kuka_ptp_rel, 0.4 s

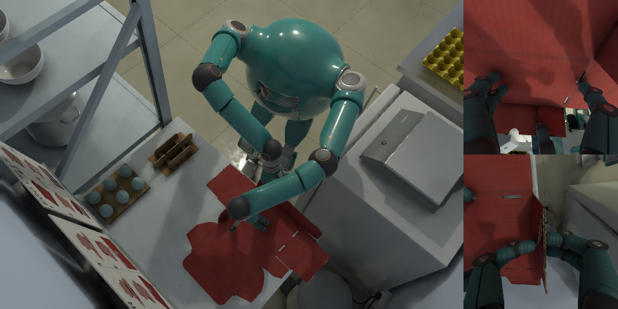R joints 140 25 -106 89 -68 51 102, 470 143 41, 13 21 -97, -95 29 -7, 11, tips 0 -16 130, 12 12 129, -12 12 130. L joints 116 34 -91 50 -69 101 -65, 572 117 19, -33 11 -94, -26 -96 -2, 119, tips 0 70 144, 12 -71 144, -12 -61 147. Torso joints 397. Base. Camera 1026 221 1376, -41 -18 -89, -47 88 4

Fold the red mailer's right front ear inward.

R: PTP_REL {A1 2.78, A2 3.52, A3 2.32, A4 1.82, A5 2.47, A6 3.47, A7 -1.21}
R: GRIP(46.4)
R: SET_thumb({thumb_x 0.0, thumb_y -18.5, thumb_z 2.8})
R: SET_index({index_x 0.0, index_y 20.2, index_z 4.3})
R: SET_middle({middle_x 0.0, middle_y 21.9, middle_z 5.0})
L: PTP_REL {A1 0.71, A2 0.45, A3 0.26, A4 0.45, A5 0.27, A6 0.71, A7 0.29}
L: GRIP(85.2)
L: SET_thumb({thumb_x 0.0, thumb_y -4.3, thumb_z -0.6})
L: SET_index({index_x 0.0, index_y 9.0, index_z -0.5})
L: SET_middle({middle_x 0.0, middle_y 17.0, middle_z -3.1})
